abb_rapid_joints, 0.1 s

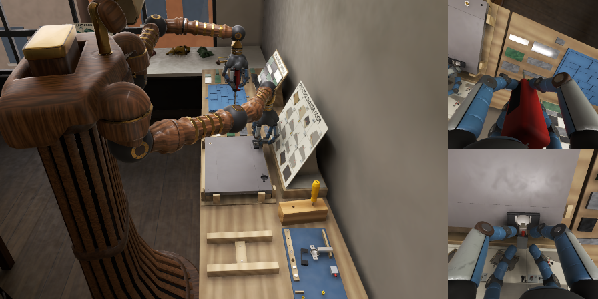R joints -28 76 -77 32 71 -84 20, 700 333 100, 0 0 -100, 78 62 0, 44, tips 0 -33 178, 31 1 178, 1 30 177, -33 -2 178. L joints 79 102 -99 90 101 -82 -25, 618 643 281, -2 0 -100, -83 56 2, 35, tips 0 30 176, 27 -2 176, -1 -25 176, -27 1 176. Torso joints 402. Base. Camera 181 -1121 1097, 17 80 -57, 98 -21 -1
T_ROB_R: MoveAbsJ [-27.9,75.7,-76.5,31.6,70.8,-84.3,20.0], vmax, fine, tool0;
T_ROB_R: g_MoveTo 43.9;
T_ROB_R: Set_thumb [0.0,-33.4,177.8];
T_ROB_R: Set_index [31.1,1.5,177.7];
T_ROB_R: Set_middle [1.5,30.2,177.5];
T_ROB_R: Set_ring [-33.1,-2.2,177.9];
T_ROB_L: MoveAbsJ [78.6,101.5,-98.8,89.8,101.4,-82.3,-24.8], vmax, fine, tool0;
T_ROB_L: g_MoveTo 35.1;
T_ROB_L: Set_thumb [0.0,29.5,175.9];
T_ROB_L: Set_index [27.4,-1.9,176.4];
T_ROB_L: Set_middle [-0.9,-25.2,176.0];
T_ROB_L: Set_ring [-27.3,0.6,176.2];
Set_torso [401.7];
Set_base [0.0,0.0,0.0];

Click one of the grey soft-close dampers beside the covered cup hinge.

T_ROB_R: MoveAbsJ [-27.8,75.7,-76.5,31.7,70.8,-84.3,20.1], vmax, fine, tool0;
T_ROB_R: g_MoveTo 46.9;
T_ROB_R: Set_thumb [0.0,-33.4,178.7];
T_ROB_R: Set_index [32.6,1.0,178.5];
T_ROB_R: Set_middle [1.0,32.6,178.5];
T_ROB_R: Set_ring [-34.1,-0.2,178.9];
T_ROB_L: MoveAbsJ [78.6,101.6,-98.8,89.9,101.5,-82.4,-24.8], vmax, fine, tool0;
T_ROB_L: g_MoveTo 20.5;
T_ROB_L: Set_thumb [-1.0,6.6,162.0];
T_ROB_L: Set_index [-5.8,-0.3,155.4];
T_ROB_L: Set_middle [0.6,5.8,156.0];
T_ROB_L: Set_ring [5.5,1.0,155.2];
